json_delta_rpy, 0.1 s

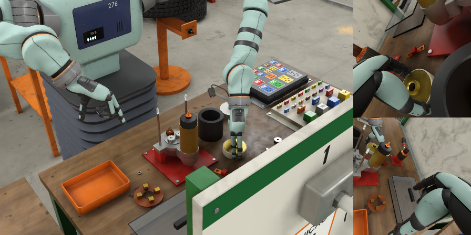R 447 -218 252, 0 0 -100, 76 65 0, 60, tips 12 -10 103, 14 89 104, 5 38 68. L 519 141 20, 0 0 -100, -77 64 0, 64, tips 14 -3 105, 16 -81 107, 3 -79 105. Base. Camera 1133 -520 795, -64 48 -60, 62 79 -3

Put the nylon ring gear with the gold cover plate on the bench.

{"right": {"middle": {"middle_x": -0.4, "middle_y": 0.9, "middle_z": -1.0}}, "left": {"grip": 0.61, "thumb": {"thumb_x": -0.3, "thumb_y": 4.5, "thumb_z": 0.5}, "index": {"index_x": 0.4, "index_y": -2.3, "index_z": -0.5}, "middle": {"middle_x": 0.6, "middle_y": -3.1, "middle_z": 1.0}}}
